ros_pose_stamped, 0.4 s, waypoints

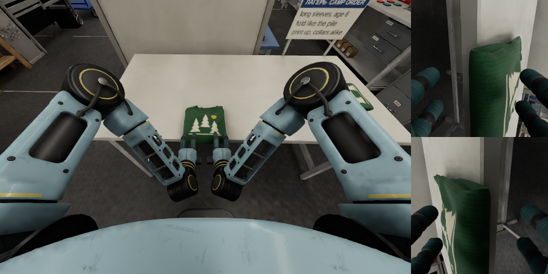R 412 -59 20, 89 0 -45, -45 0 -89, 78, tips 19 -47 131, 19 47 131, -19 47 131, -19 -47 131. L 410 65 20, 89 0 -45, 45 0 89, 76, tips 18 46 131, 19 -46 131, -19 -46 132, -19 46 131. Base. Head 0 57. Camera 123 0 528, 54 0 -84, 0 -100 0
right_pose: {position: {x: 0.4117, y: -0.0586, z: 0.0200}, orientation: {x: -0.602, y: 0.602, z: -0.369, w: 0.372}}
right_gripper: {position: 0.0780}
right_thumb: {thumb_x: 0.0187, thumb_y: -0.0471, thumb_z: 0.1310}
right_index: {index_x: 0.0186, index_y: 0.0471, index_z: 0.1311}
right_middle: {middle_x: -0.0186, middle_y: 0.0470, middle_z: 0.1310}
right_ring: {ring_x: -0.0186, ring_y: -0.0471, ring_z: 0.1312}
left_pose: {position: {x: 0.4101, y: 0.0651, z: 0.0205}, orientation: {x: 0.603, y: 0.602, z: 0.372, w: 0.369}}
left_gripper: {position: 0.0759}
left_thumb: {thumb_x: 0.0182, thumb_y: 0.0464, thumb_z: 0.1313}
left_index: {index_x: 0.0186, index_y: -0.0457, index_z: 0.1314}
left_middle: {middle_x: -0.0186, middle_y: -0.0461, middle_z: 0.1315}
left_ring: {ring_x: -0.0186, ring_y: 0.0460, ring_z: 0.1314}
base: {forward: 0.0000, left: 0.0000, turn_left: 0.000}
head: {pan: 0.000, tilt: 1.000}

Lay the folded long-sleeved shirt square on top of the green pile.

right_pose: {position: {x: 0.4452, y: -0.0586, z: 0.0201}, orientation: {x: -0.602, y: 0.603, z: -0.369, w: 0.372}}
right_gripper: {position: 0.0664}
right_thumb: {thumb_x: 0.0187, thumb_y: -0.0423, thumb_z: 0.1310}
right_index: {index_x: 0.0186, index_y: 0.0411, index_z: 0.1311}
right_middle: {middle_x: -0.0186, middle_y: 0.0411, middle_z: 0.1311}
right_ring: {ring_x: -0.0186, ring_y: -0.0415, ring_z: 0.1313}
left_pose: {position: {x: 0.4438, y: 0.0651, z: 0.0202}, orientation: {x: 0.603, y: 0.602, z: 0.371, w: 0.368}}
left_gripper: {position: 0.0673}
left_thumb: {thumb_x: 0.0188, thumb_y: 0.0437, thumb_z: 0.1313}
left_index: {index_x: 0.0186, index_y: -0.0413, index_z: 0.1310}
left_middle: {middle_x: -0.0186, middle_y: -0.0421, middle_z: 0.1311}
left_ring: {ring_x: -0.0186, ring_y: 0.0419, ring_z: 0.1309}
base: {forward: 0.0001, left: 0.0000, turn_left: 0.000}
